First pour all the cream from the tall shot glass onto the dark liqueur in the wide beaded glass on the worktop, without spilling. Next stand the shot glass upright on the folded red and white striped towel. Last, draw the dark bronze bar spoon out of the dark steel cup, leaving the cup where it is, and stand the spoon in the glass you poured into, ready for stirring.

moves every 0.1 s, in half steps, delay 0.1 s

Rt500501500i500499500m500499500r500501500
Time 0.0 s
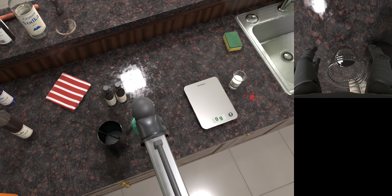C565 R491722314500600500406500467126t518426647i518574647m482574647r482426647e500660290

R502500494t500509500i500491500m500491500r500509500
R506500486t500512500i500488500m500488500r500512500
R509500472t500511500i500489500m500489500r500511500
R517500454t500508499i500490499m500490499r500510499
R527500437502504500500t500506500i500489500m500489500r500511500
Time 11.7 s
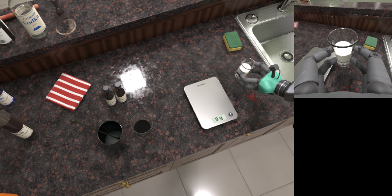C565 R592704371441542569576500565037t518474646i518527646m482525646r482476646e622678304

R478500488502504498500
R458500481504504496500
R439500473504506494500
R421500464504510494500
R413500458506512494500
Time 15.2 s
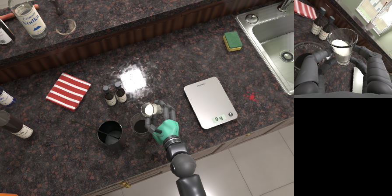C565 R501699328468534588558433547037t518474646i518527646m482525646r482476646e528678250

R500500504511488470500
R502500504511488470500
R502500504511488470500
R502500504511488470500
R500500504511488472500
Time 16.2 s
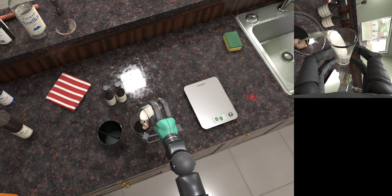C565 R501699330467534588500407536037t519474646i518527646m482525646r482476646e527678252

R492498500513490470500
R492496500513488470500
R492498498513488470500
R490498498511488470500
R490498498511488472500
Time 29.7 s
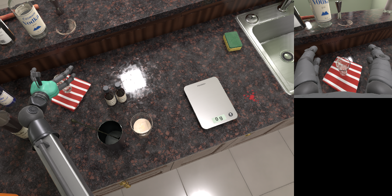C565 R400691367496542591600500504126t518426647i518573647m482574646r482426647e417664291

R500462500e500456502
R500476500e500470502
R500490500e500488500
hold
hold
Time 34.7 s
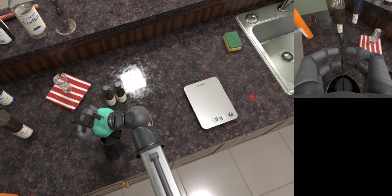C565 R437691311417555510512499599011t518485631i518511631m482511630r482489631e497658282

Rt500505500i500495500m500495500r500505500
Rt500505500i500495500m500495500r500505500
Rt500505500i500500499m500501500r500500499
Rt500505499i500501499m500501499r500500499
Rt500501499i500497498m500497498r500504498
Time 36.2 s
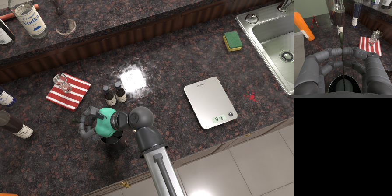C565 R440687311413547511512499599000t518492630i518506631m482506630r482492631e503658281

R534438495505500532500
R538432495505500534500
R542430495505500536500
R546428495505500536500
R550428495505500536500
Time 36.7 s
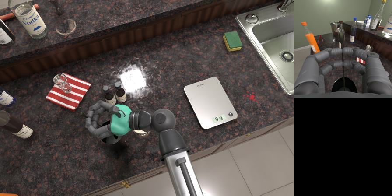C565 R450669310402518512512499599000t518492630i518506631m482506630r482492631e518658278

R554428495503500534500
R556428493503500534500
R562430495505500534500
R570436498505502532500
R584452510503506524500
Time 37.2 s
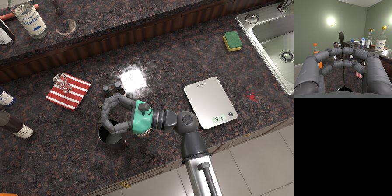C565 R466649308402486513513500599000t518492630i518506631m482506630r482492631e533658276

R594470518502510514500
R599490528500512504500
R593508532500512496500
R561526533498512488500
R523538528496508482500
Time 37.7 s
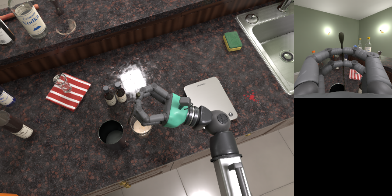C565 R491645315405480522522500597000t518492630i518506631m482506630r482492631e552658277

R498534518496504484500
R490524510498502488500
R490512502
hold
Rt500503498r500510494
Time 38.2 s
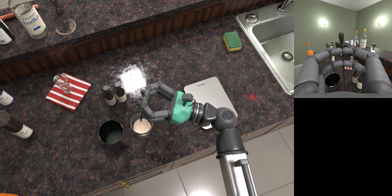C565 R490652319404490525525499597000t518492630i518506631m482506630r482492631e552658278

R502500500
R500502502498500500500
R494510506494502496500
R486520514490504492500
R477536527484508486500
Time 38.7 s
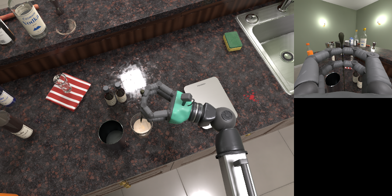C565 R490653319404492526526501597000t518491630i518506631m482506630r482492631e552658279

R471548539478512482500
R467556541476512481500
R469558541476514479500
R473558541476516479500
R475558541474516479500
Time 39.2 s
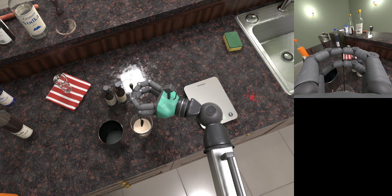C565 R482666329407513535537515592000t518491630i518506631m482506630r482493631e543658283

R479556538474516481500
R483554536476516481500
R487552532478516480500
R489546528480514482500
R490538522482512486500
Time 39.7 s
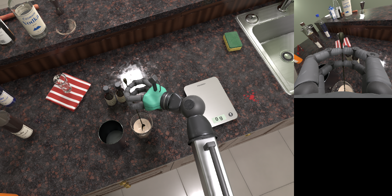C565 R477683341419541542555528579000t518491630i518506631m482506631r482493631e531658291

R492530518486508488500
R494522512492506490500
R496514506496504494500
hold
hold
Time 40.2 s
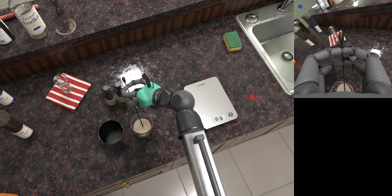C565 R476689344425551543562530572000t518491630i518506631m482506631r482493631e527658293

hold
hold
hold
hold
hold
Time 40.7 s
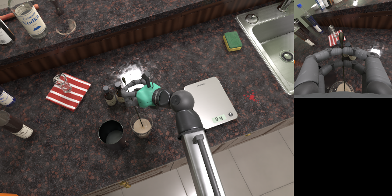C565 R475689344426551543562530572000t518491630i518506631m482506631r482493631e527658293

hold
Rt500503499m500493497r500510493
hold
hold
Ri500494497m500494498r500509494
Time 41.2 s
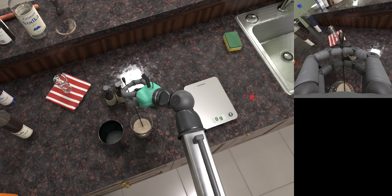C565 R475689344426551543562530572000t518492630i518506631m482506631r482493631e527658293

Rt500501500i500497499m500498499r500504498
Rt500499500i500501500m500501500r500499500
Rt500498500i500502500m500502500r500498500
Rt500496500i500504500m500503500r500496500
Rt500495500i500507500m500507500r500494500
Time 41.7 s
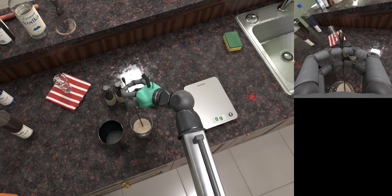C565 R475689344426551543562530572001t518490631i518507631m482508631r482491631e527658293

Rt500487500i500515500m500514500r500487500
Rt500481501i500521500m500521500r500480500
Rt500483501i500520501m500519501r500481501
Rt500490501i500513501
hold
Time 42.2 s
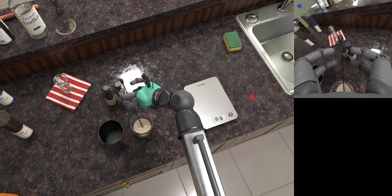C565 R475689344426551543562530572040t518471632i518527631m482527631r482473631e527658293

hold
hold
hold
hold
hold
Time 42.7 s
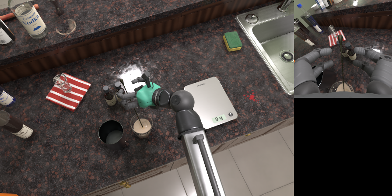C565 R475689344426551543562530572049t518467632i518533632m482532632r482467632e527658293

hold
R508498496
R520496490500500502500
R540490477502500506500
R557484467504500508500
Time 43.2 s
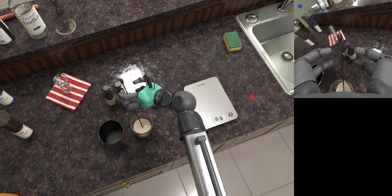C565 R479689343425550543562530573049t518467632i518533632m482532632r482467632e531658290

R577480456506500510500
R587476450506500512500
R583476452506500512500
R573480456506500510500
R553486469504498506500
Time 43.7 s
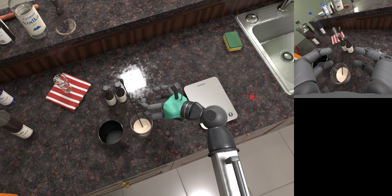C565 R499682330421540546559532574049t518467632i518533632m482532632r482467632e552658276

R534490481502500504500
R514496492
R506500498500500500500
hold
hold
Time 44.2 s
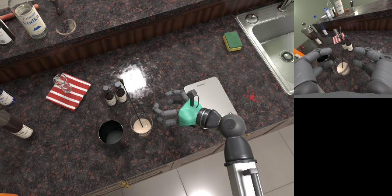C565 R506681327420537546558532575049t518467632i518533632m482532632r482467632e557658273

hold
hold
hold
hold
hold
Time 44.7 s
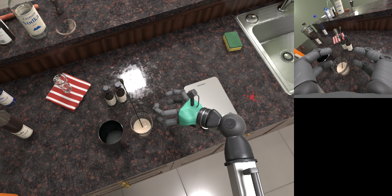C565 R506681327420537546558532575049t518467632i518533632m482532632r482467632e557658274

hold
hold
hold
hold
hold
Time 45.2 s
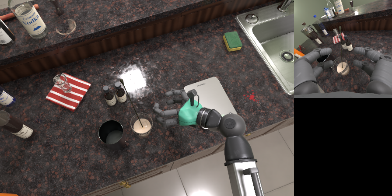C565 R506681327420537546558532575049t518467632i518533632m482532632r482467632e557658274

hold
hold
hold
hold
hold
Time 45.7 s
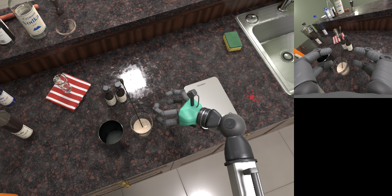C565 R506681327420537546558532575049t518467632i518533632m482532632r482467632e557658274

hold
hold
hold
hold
hold
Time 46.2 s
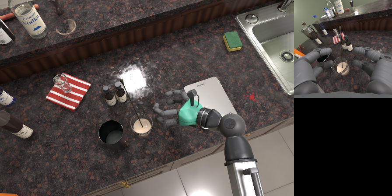C565 R506681327420537546558532575049t518467632i518533632m482532632r482467632e557658274

hold
hold
hold
hold
hold
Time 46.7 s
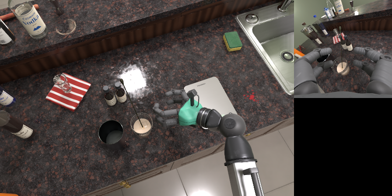C565 R506681327420537546558532575049t518467632i518533632m482532632r482467632e557658274

hold
hold
hold
hold
hold
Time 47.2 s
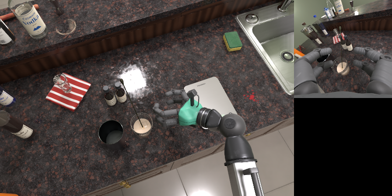C565 R506681327420537546558532575049t518467632i518533632m482532632r482467632e557658274

hold
hold
hold
hold
hold
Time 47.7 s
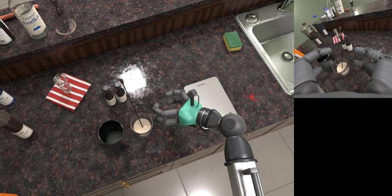C565 R506681327420537546558532575049t518467632i518533632m482532632r482467632e557658274

done
